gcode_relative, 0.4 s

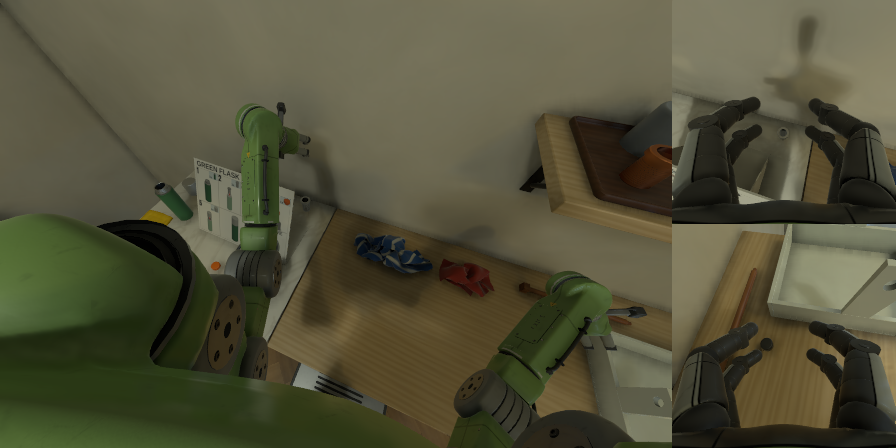R 448 -568 148, 12 -69 -71, -98 -18 0, 56, tips 18 -36 147, 18 36 146, -18 36 146, -18 -36 146. L 629 371 346, 69 15 -71, 21 -98 0, 53, tips 18 35 147, 18 -34 146, -18 -35 147, -18 35 147. Base. Camera 100 27 795, 54 20 -82, 35 -94 0

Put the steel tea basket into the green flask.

T1 G91 G1 X0.5 Y-0.8 Z-0.8 A0.0 B0.0 C0.0 S55.9
T2 G91 G1 X6.1 Y-55.3 Z-40.4 A0.5 B-1.5 C7.3 S53.3
